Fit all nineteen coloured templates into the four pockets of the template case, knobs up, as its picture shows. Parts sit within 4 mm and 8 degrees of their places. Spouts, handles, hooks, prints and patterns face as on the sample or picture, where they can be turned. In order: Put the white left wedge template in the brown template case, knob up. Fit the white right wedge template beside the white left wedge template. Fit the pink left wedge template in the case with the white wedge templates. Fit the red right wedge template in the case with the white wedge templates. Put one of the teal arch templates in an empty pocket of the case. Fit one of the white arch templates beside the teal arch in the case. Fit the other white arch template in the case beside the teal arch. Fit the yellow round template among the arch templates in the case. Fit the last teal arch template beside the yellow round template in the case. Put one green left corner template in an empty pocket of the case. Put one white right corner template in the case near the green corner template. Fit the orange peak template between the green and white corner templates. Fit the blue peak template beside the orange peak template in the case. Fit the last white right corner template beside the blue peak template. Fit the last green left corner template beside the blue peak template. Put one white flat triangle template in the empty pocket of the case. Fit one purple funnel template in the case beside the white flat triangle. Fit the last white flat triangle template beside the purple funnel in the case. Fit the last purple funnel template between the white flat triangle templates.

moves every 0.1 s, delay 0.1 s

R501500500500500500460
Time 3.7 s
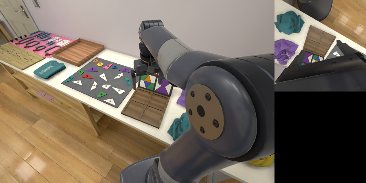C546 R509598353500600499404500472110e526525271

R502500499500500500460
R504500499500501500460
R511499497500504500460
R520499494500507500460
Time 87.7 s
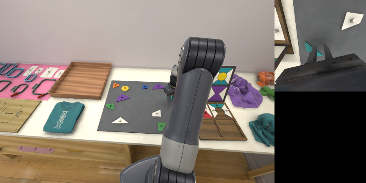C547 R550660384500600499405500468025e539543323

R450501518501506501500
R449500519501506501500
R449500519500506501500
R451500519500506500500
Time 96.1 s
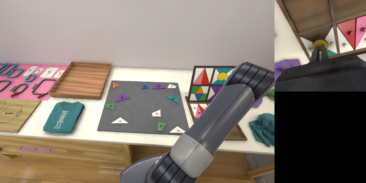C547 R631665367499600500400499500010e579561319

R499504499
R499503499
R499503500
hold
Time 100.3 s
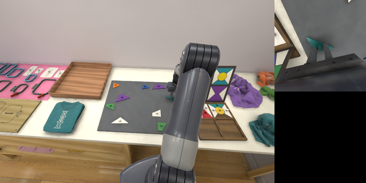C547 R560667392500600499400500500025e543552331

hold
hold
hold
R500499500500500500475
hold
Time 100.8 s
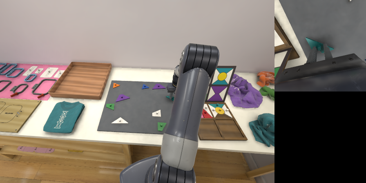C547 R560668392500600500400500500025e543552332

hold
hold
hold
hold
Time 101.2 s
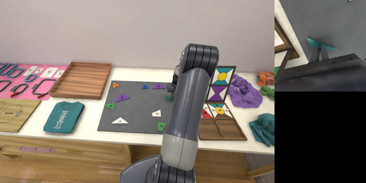C547 R560668393500600499400500500010e543552332

R500497499
R500492499
R502486497
R505480494500498500500
R512479488500496500500
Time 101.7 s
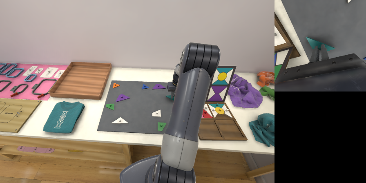C547 R560665392500600499400500500010e543551330

R520484479500493500500
R528490473500491500500
R534495470500489500500
R538499469500488500500
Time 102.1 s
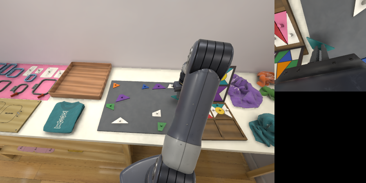C547 R571657383500600500401500487010e548544321

R539500471500488499500
R541500473500488499500
R543499475499488499500
R543499478499488500500
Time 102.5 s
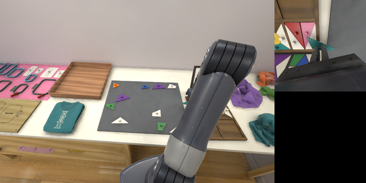C547 R586658372500600500404500471010e554543316

R543499481500488500500
R545500482500488499500
R546500484500488499500
R546500487500489500500
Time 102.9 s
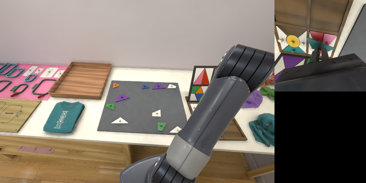C547 R606657363499600500411500454010e563545313

R546500489500489500500
R539501492500490499500
R531504494500492499500
R520509497500495499500
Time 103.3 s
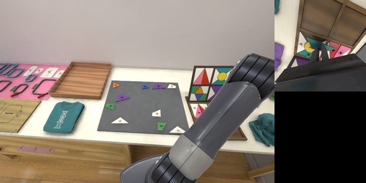C546 R625658358499600500420499440010e573551312

R509513499500497499500
R503513500
R500511500500500500500
R500506500
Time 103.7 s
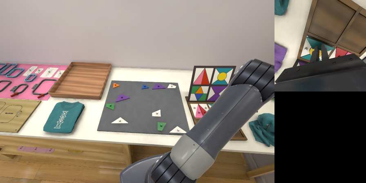C547 R631664358500600500423500436010e578556314

hold
R499500499
hold
hold
hold
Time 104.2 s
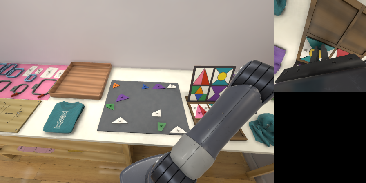C547 R631665358500600500423500436010e578556314

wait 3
R499500500
R498502500
R498503499
R499504499
R500504500
R499503500
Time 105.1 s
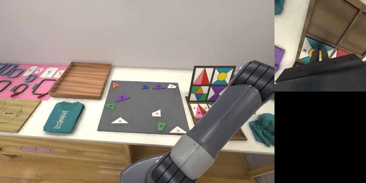C547 R630666358500600500423500436010e579557314

R499501500
hold
R500500499
hold
hold
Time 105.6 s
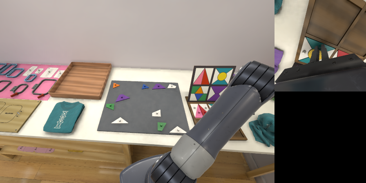C547 R630668358500600500423500436010e579557314

hold
R499499500500500500515
hold
hold
hold
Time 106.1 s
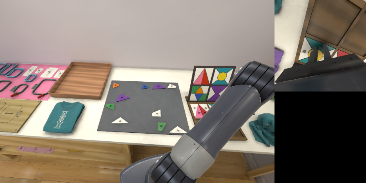C547 R630668358500600500423500436024e579557314

R499497499
R499493499
R497488499
R493484499
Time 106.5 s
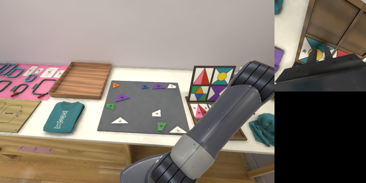C547 R630666357500600500423500436025e578557314

R483484497
R470486494500501500500
R460491492
R453496492500501500500
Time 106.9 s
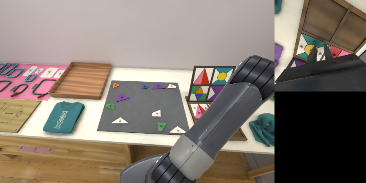C547 R621660356500600500423500437025e569547310

R451499491
R450500491500501500500
R450500491500502500500
R450501491
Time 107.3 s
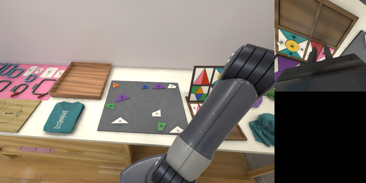C546 R602659352500600500422500437025e561541308

R450501491500501501500
R450501491500501501500
R450501491500501501500
R451501491500501501500
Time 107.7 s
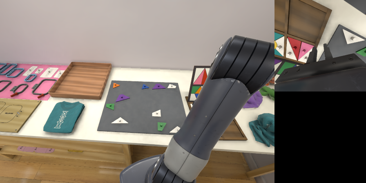C546 R580660348500600500421500439025e549535304

R450501491500501500500
R451501491500501500500
R451501491500501501500
R451501491500502501500
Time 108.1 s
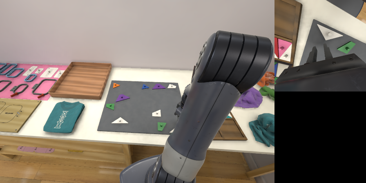C546 R558660344501600500420501441025e539532300

R455501492
R461501493500501501500
R469501495
R481501497
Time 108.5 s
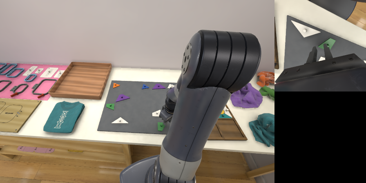C546 R538661340501600500418500442025e531530297

R491500499
hold
R500500500
hold
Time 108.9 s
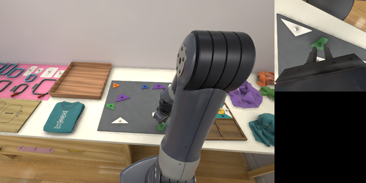C546 R533661340500600500418500442025e529529297

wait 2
R500504500
R500510500
R501514500
R501514499
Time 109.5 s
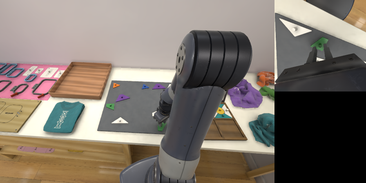C546 R533663340500600500418500442025e529530299

R500511499
hold
hold
hold
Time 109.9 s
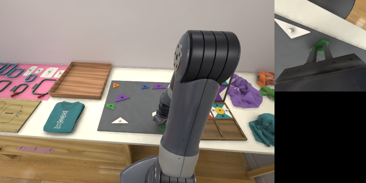C547 R533668339500600500418500442025e530532304

R500499500500500500475
hold
R501500500
hold
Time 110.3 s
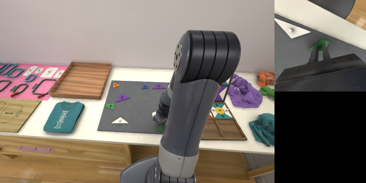C546 R533668340500600500418500442012e529532304

hold
R500500500
R500497500
R500492500
R503486500
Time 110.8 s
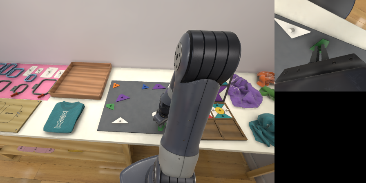C547 R533667340500600500418500442010e529532304

R507481500
R517480501
R529484502500499500500
R540489503500498500500
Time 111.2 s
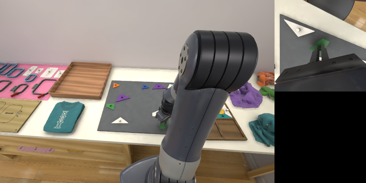C546 R537660340500600500418500442010e530529296

R546496503500498500500
R549500503500498499500
R551500504500498499500
R550500504499498499500
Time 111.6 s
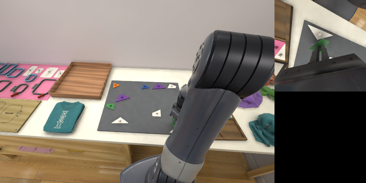C546 R555657342499600500420499440010e537530296

R549501503500498499500
R550501503500498499500
R548500503500498499500
R542502503500498499500
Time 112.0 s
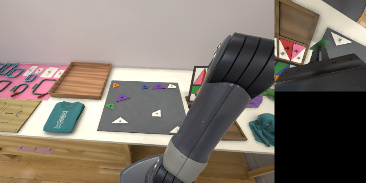C546 R580657343499600500422499437010e550534300

R532506503
R521510502500499499500
R510513501
R503514500
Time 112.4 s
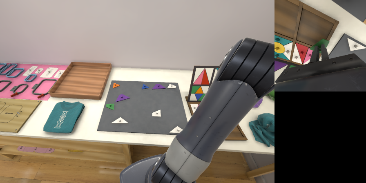C546 R592660344500600500423500436010e555537303

R501512500500500500500
R500507500
hold
hold
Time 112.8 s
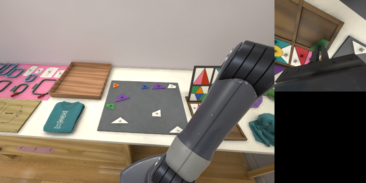C546 R593665345500600500423500436010e558539306

hold
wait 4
R499501499
R499502499
R499503500
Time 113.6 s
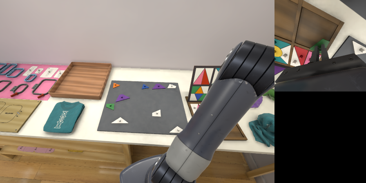C546 R593665344500600500423500436010e558539306

R500504500
R499504500
R499503501
R498502502
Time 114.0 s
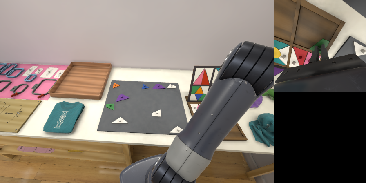C546 R592667345500600500423500436010e559540307

R499501501
hold
hold
R499500500500500500515
hold
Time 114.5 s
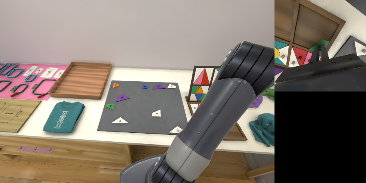C546 R592668345500600500423500436010e559540308

hold
R500500499
R500499499
R500495500
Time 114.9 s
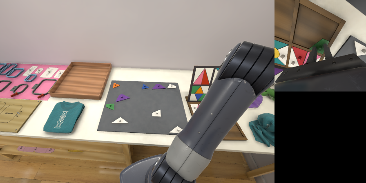C546 R592668345500600500423500436025e559540308

R499491500
R496487503
R490484507
R481485514
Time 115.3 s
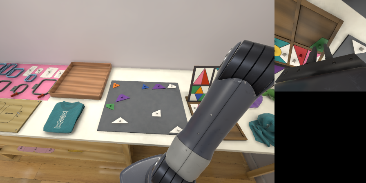C546 R591664346500600500423500436025e557539306

R472489522
R466494530
R465498535
R467501538500499501500
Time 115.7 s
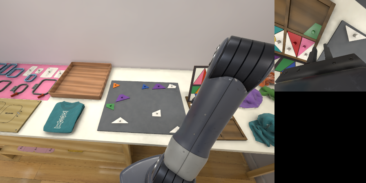C546 R580659355500600500423500436025e550537308

R470501541
R474501543
R477501545
R482501548
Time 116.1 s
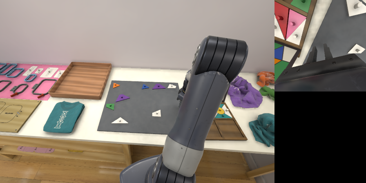C547 R567660373500600499424499435025e545541318

R487501549
R492502551501499500500
R496502551
R501501550
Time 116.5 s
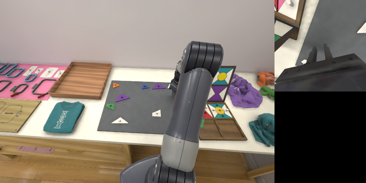C547 R561661395500600499424499435025e543550330

R504501549
R507501543
R508500536
R506500524
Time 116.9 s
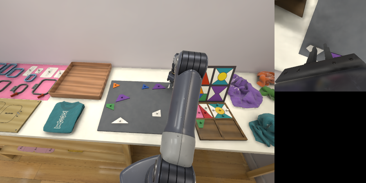C547 R562662416500600499425499434025e544565343

R503500513
R502499505
R501499501
hold
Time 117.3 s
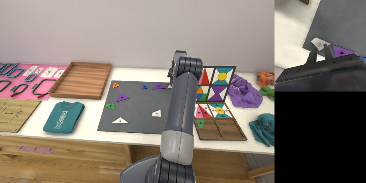C547 R564662423500600500425500434025e545572347

hold
hold
R500502498
R500508498
R501512498
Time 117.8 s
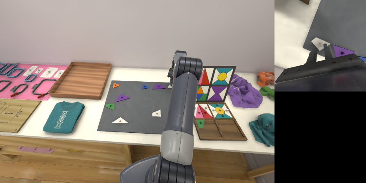C547 R564662423500600500425500434025e545572347

R501513499
R500509499
hold
hold
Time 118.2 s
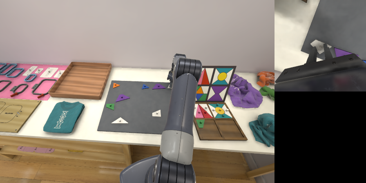C547 R564668423500600500425500434025e545574348

R500499499
hold
R500499499500500500475
hold
hold
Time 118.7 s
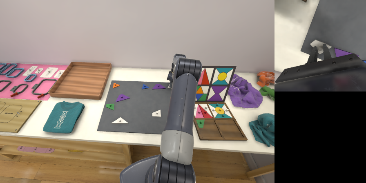C547 R564668423500600500425500434016e545574348

hold
hold
hold
R500496499
R500492499
